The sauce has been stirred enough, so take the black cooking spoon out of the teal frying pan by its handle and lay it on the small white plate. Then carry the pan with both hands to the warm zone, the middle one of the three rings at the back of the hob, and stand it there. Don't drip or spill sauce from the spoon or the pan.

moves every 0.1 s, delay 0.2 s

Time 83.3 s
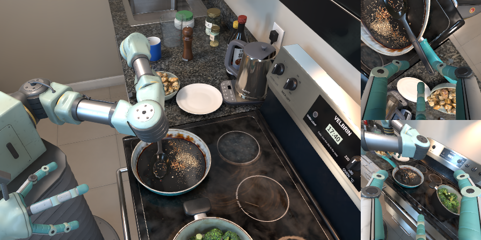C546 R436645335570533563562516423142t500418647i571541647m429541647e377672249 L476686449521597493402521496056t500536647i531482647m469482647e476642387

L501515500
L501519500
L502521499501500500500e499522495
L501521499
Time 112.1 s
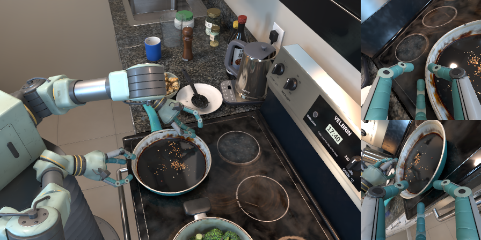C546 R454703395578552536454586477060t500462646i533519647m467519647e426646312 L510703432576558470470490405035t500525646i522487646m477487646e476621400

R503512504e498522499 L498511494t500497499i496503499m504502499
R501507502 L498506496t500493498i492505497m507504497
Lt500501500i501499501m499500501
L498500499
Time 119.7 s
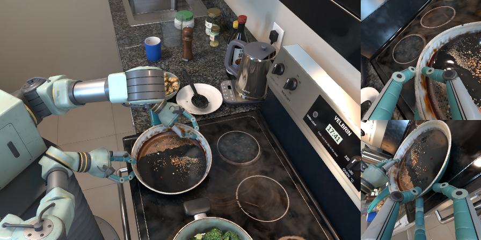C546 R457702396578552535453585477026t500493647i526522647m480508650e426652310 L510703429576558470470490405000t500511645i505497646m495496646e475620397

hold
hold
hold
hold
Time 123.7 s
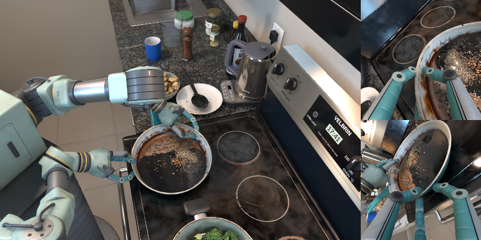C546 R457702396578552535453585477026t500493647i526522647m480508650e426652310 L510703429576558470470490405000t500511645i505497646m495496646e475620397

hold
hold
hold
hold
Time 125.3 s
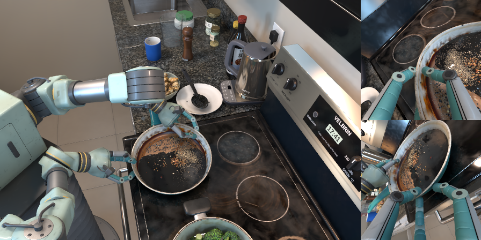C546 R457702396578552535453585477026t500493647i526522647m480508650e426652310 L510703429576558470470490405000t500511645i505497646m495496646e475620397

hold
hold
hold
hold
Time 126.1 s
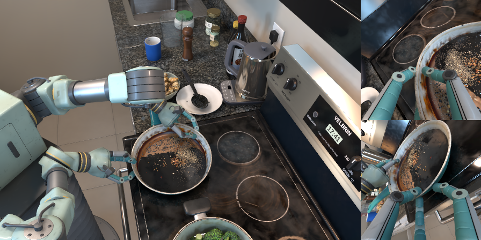C546 R457702396578552535453585477026t500493647i526522647m480508650e426652310 L510703429576558470470490405000t500511645i505497646m495496646e475620397

hold
hold
hold
hold
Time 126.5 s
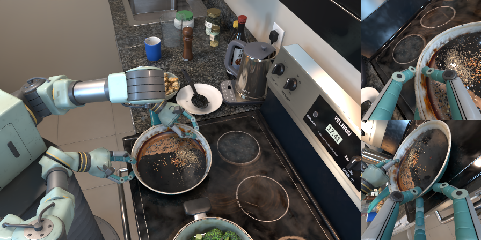C546 R457702396578552535453585477026t500493647i526522647m480508650e426652310 L510703429576558470470490405000t500511645i505497646m495496646e475620397

hold
hold
hold
hold
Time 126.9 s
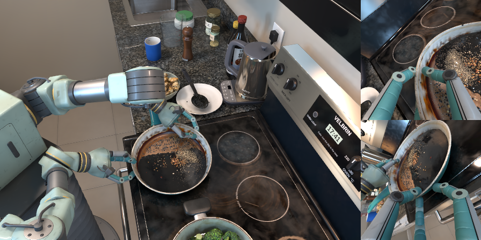C546 R457702396578552535453585477026t500493647i526522647m480508650e426652310 L510703429576558470470490405000t500511645i505497646m495496646e475620397

hold
Lm528518474
hold
hold
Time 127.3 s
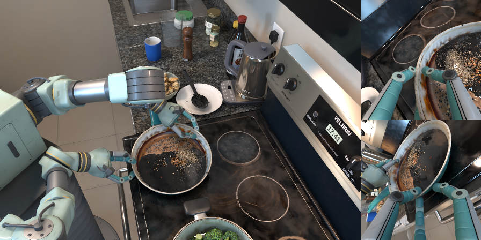C546 R457702396578552535453585477026t500493647i526522647m480508650e426652310 L510703429576558470470490405000t500511645i505497646m495496646e475620397

hold
hold
hold
hold
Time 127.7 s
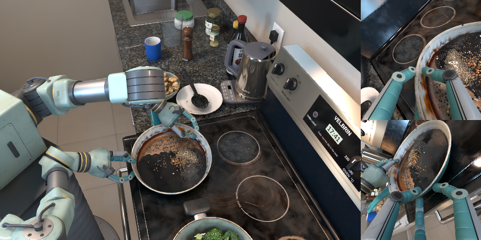C546 R457702396578552535453585477026t500493647i526522647m480508650e426652310 L510703429576558470470491405000t500511645i505497646m495496646e475620397

hold
hold
hold
hold
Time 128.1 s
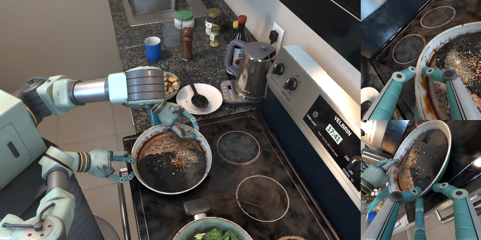C546 R457702396578552535453585477026t500493647i526522647m480508650e426652310 L510703429576558470470491405000t500511645i505497646m495496646e475620397

hold
hold
hold
hold
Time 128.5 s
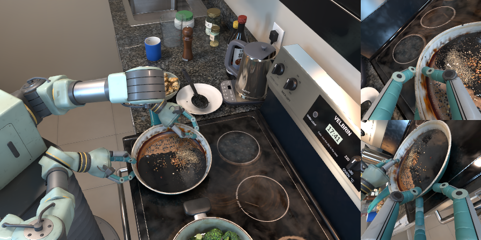C546 R457702396578552535453585477026t500493647i526522647m480508650e426652310 L510703429576558470470491405000t500511645i505497646m495496646e475620397

hold
hold
hold
hold
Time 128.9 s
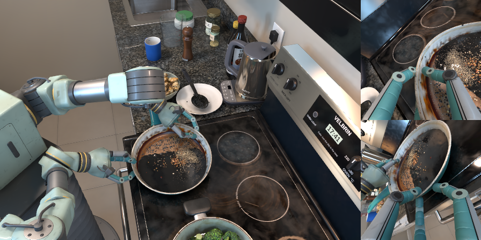C546 R457702396578552535453585477026t500493647i526522647m480508650e426652310 L510703429576558470470491405000t500511645i505497646m495496646e475620397

hold
Lt500480488
hold
hold
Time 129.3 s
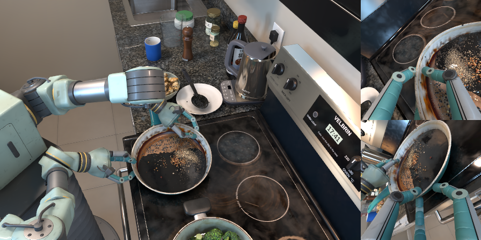C546 R457702396578552535453585477026t500493647i526522647m480508650e426652310 L510703429576558470470491405000t500511645i505497646m495496646e475620397

hold
hold
hold
hold
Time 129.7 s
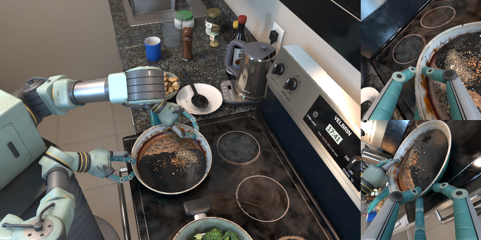C546 R457702396578552535453585477026t500493647i526522647m480508650e426652310 L510703429576558470470491405000t500511645i505498646m495496646e475620397

hold
hold
hold
hold
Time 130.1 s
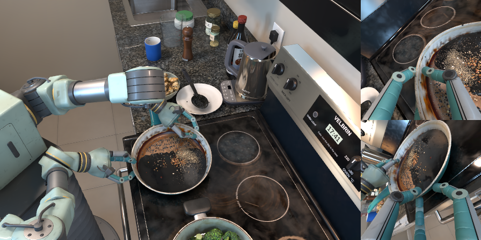C546 R457702396578552535453585477026t500493647i526522647m480508650e426652310 L510703429576558470470491405000t500511645i505498646m495496646e475620397

hold
hold
hold
R499497501500499498500
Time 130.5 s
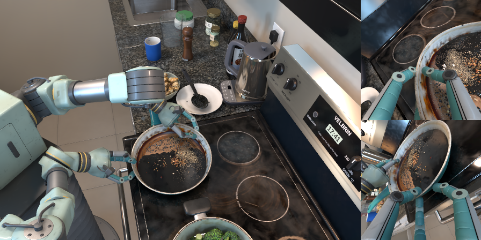C546 R457702396578552535453585477026t500493647i526522647m480508650e426652310 L510703429576558470470491405000t500511645i505498646m495496646e475620397

R500497501499499498500 L497498500498500499500
R500497502498499498500
R500496502497499497500 L496499501496500499500
R499496503496500497500 L496499501496500499500
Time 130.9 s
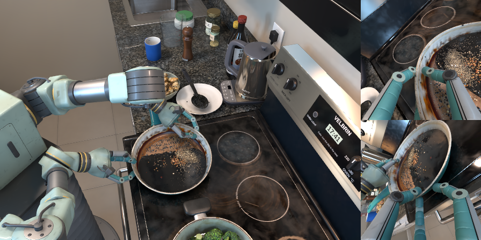C546 R457702397578552535453585477026t500493647i526522647m480508650e426652311 L510703429576558470470490405000t500511645i505497646m495496646e475620397

R499496502496500497500 L496500501495500499500
R499496503496500497500 L496500500495500499500
R499496502496499497500 L496500500495500499500
R499496502496499497500 L496499500495500498500
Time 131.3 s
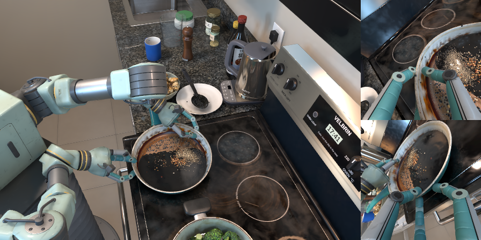C546 R457702397578553533454584473026t500493647i526522647m479508650e426650313 L510704430576556467470486406000t500511645i505497646m495496646e476620402

R499497502496500497500e502502506 L496499500495500498500
R499497503496500497500e501506506 L496499500495500498500
R499497503495500497500e501510503 L496500500495500499500
R499496502496499497500 L496500500495500499500
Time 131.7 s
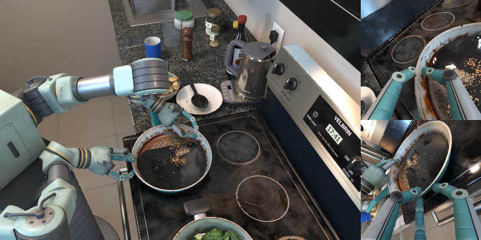C546 R457702398579554530455584468026t500493647i526522647m479508650e426649316 L510705431577553465470482406000t500510644i505497646m495496646e477621407

R499496502496499497500 L496499499496500499500
R498496502497499497500e500502504 L496499499497500499500
L496498499497500499500
R498497501499500498500
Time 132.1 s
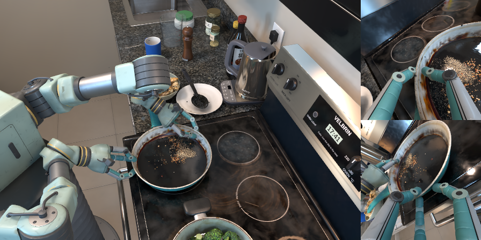C546 R457702398579554528456582464026t500493647i526522647m479508650e427651317 L510706431578550462470477407000t500510644i505497646m495496646e478621411

R499498501 Lm529518473
hold
hold
hold
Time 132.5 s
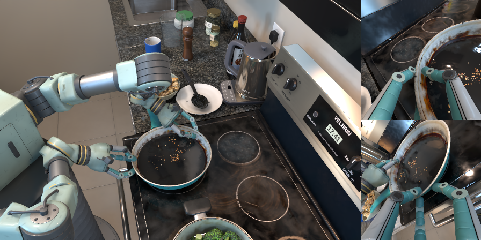C546 R457701399580554526457582463025t500494647i526521647m480509650e427651318 L510706431578549461470476408000t500510644i504497646m495496646e478621413

Lm528518474
R500497500t500508495i506495499
Rt500503499i508497499 Lm529518474
Ri510498499
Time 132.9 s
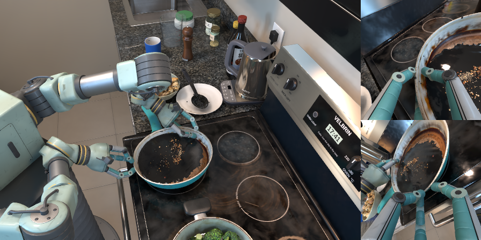C546 R456701399580554526457582463019t500504641i527516647m484506648e427651318 L510706431578549462470476408000t500509644i504496646m495495646e478622413

Ri508496499
R500500500i501489498
Ri495499500 Li470518473
Ri493502501
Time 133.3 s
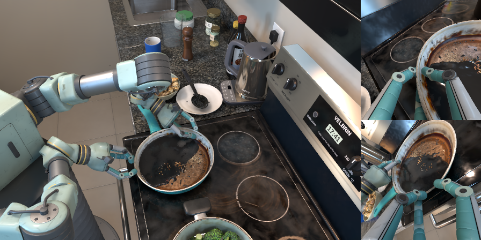C546 R457701399580553527458583463024t500506640i537515646m486500646e427651318 L509706431578549461470476408000t500510645i504497646m495496646e478621413

hold
Ri496502501
hold
Ri497503501
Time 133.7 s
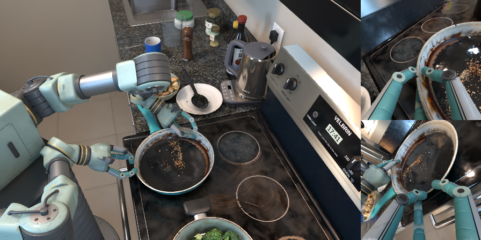C546 R457701399580553527458583463020t500506640i531515646m486500646e427651318 L509706431578549461469476408000t500510645i504497646m495496646e478621413

Ri498504501
Ri498506500
Ri499507500
Ri500508500
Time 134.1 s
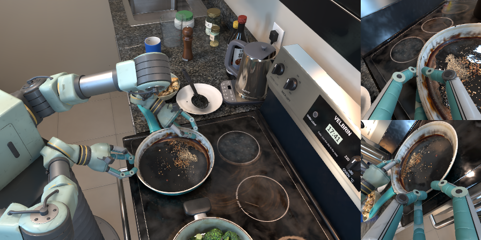C546 R457701399580553527458583463019t500506640i529515647m486500646e427651318 L509706431578549461470476408000t500510645i504497646m495496646e478621413

Ri502509500
Ri504510500
Ri506510500
Ri507509501
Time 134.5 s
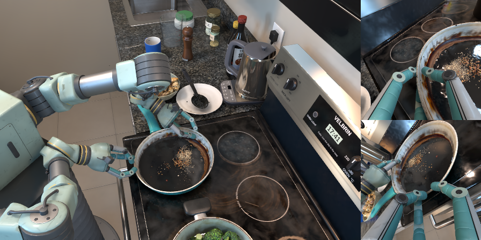C546 R457701399581553527458583463019t500506640i528517646m486500646e427651318 L509706431578549461469476408000t500510645i504497646m495496646e478621413

Ri507508502
Ri504505503
Ri501497503
Ri495490502
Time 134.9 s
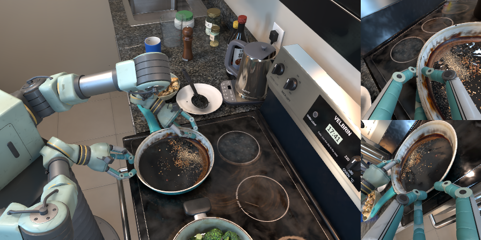C546 R457701399580553527458583463024t500506640i533524647m486500646e427651318 L509706431578549461470476408000t500510645i504497646m495496646e478621413

Ri494488501
hold
Ri496493499
Ri497495499
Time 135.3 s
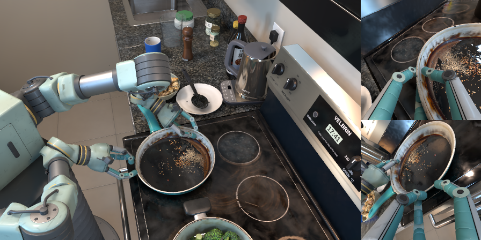C546 R457702399580554526457582463023t500506640i533519649m486500646e427651318 L510706431578549462470476408000t500510645i504497647m495495646e478621413

hold
hold
Ri499498500
Ri499499500
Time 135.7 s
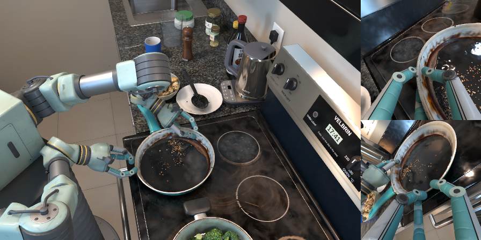C546 R457702399580553526457582463018t500506640i530512648m486500646e427651318 L509706431578549461470476408000t500510645i504497646m495496646e478621413

hold
hold
hold
hold
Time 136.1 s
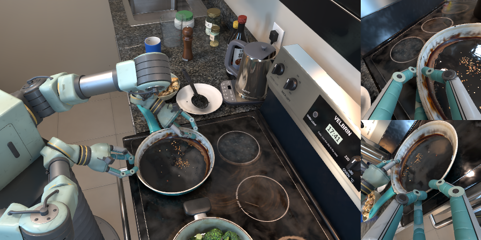C546 R457701399580553527458583463018t500506640i529511648m486500646e427651318 L509706431578549461470476408000t500510645i504497646m495496646e478621413

hold
hold
hold
hold
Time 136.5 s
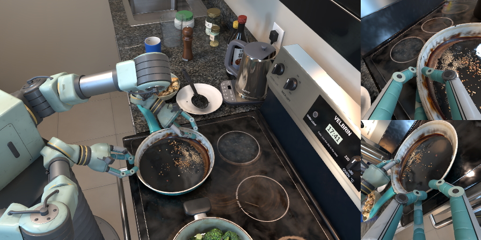C546 R457702399580553527458583463018t500506640i529511648m486500646e427651318 L509706431578549461470476408000t500510645i504497646m495496646e478621413

hold
hold
hold
hold
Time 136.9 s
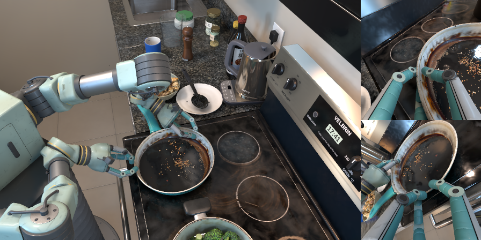C546 R457701399580553527458583463017t500506640i529511648m486500646e427651318 L509706431578549461470476408000t500510645i504497646m495496646e478621413

hold
Rt500499500i496499500m502502500
R497496499t500477506i488499498m497510500 L498498499
R496494498t500470506i495503498m490514500 L498498499500499500500
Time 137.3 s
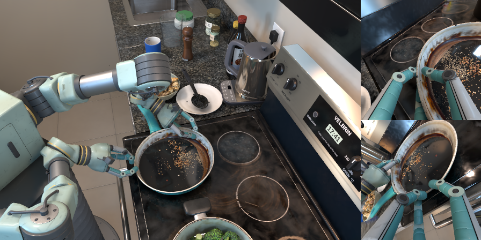C546 R457701399580553527458583463017t500506640i529511648m486500646e427651318 L509706431578549461469476408000t500510645i504497646m495496646e478621413

R494489495500499501500t500464505i506507498m482514500 L498499499501498500500
R493487493501499503500t500476502m484511501 L498500499502498500500
R495487490502498506500t500485501 L498501499502497500500
R498491489503497509500 L498501499502497500500
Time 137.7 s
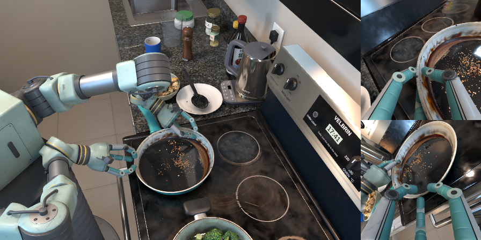C546 R456700398580554527457582463031t500478646i523513646m479511646e427650318 L509706431578549462470476408000t500510645i504497646m495496646e478621413

R501495487503496511500t500498499m499501500 L498501499503496499500
R502496486504496512500 L499501499503497499500
R503497487504496512500 L499501499503497499500
R502497488504496512500 L498501500502497500500
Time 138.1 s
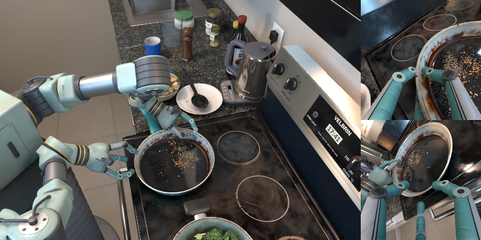C546 R456697394573561532450578464055t500464647i531517646m469518647e425646307 L509708431580550467474479406000t500510645i504497646m495496646e478623410

R501497490503496510500 L498501500502496500500
R501497492502497508500 L498501500502497500500
R500498494502498505500 L498500499502497499500
R500498496501499504500 L498499499
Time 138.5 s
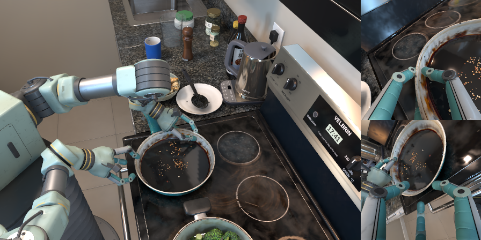C546 R457697391562569537441573464055t500465647i531518646m469518647e423644299 L510709431581551471477482404000t500510645i504497647m494496646e478624408

hold
Lt500480487
hold
hold
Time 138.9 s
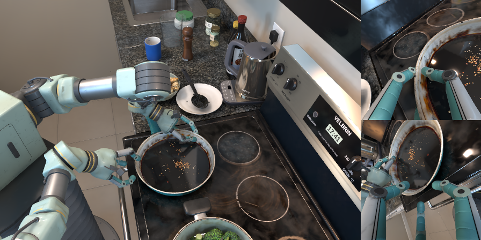C546 R457697389559571539438570465055t500465647i531518646m469518647e422643297 L510710431582551473479483404000t500510645i504497647m494496646e478624407

hold
R499502500
R500506501
R502511502
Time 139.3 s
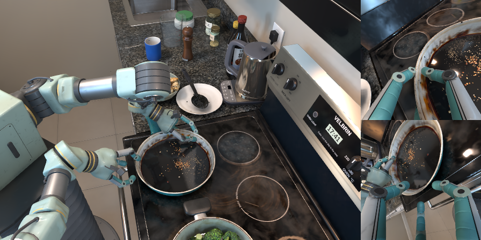C546 R457697389559571539438570464055t500465647i531518646m469518647e422644297 L510710431582551473479483404000t500510644i504496647m494496646e478624407

R503513503
R504515504
R505516504e501522502
R505517504e501522503
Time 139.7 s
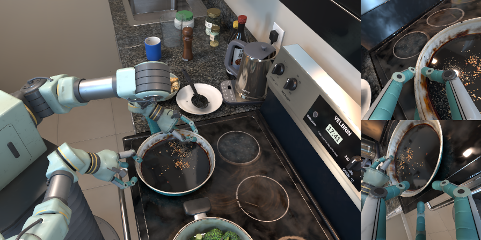C546 R459701390559571539438570464055t500465647i531518646m469518647e423648299 L510710431582551473479483404000t500510644i504496647m494496646e478624407

R505516503
R503513503
R502509502
R501505502
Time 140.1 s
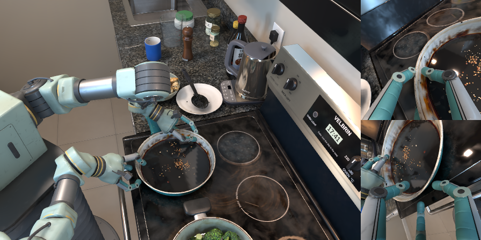C546 R461707392558571539438570464055t500465647i531518646m469518647e423654300 L510710431582551473479483404000t500510644i504496647m494496646e478624407

R499502501
hold
hold
hold
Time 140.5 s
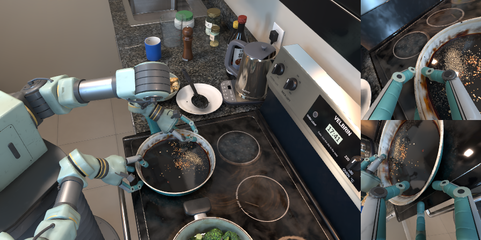C546 R462710392559571539438570464055t500465647i531518646m469518647e423656300 L510710431582551473479483404000t500510644i504496647m494496646e478624407

hold
hold
hold
hold
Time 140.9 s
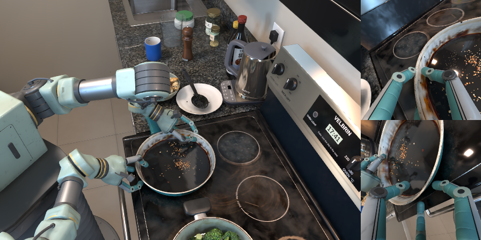C546 R462710392559571539438570464055t500465647i531518646m469518647e423656300 L510710431582551473479483404000t500510644i504496647m494496646e478624407

Rt500510502i491495500m507496502
Rt500514500i491495501
Rt500515499
Rt500518496i496498500m509495500
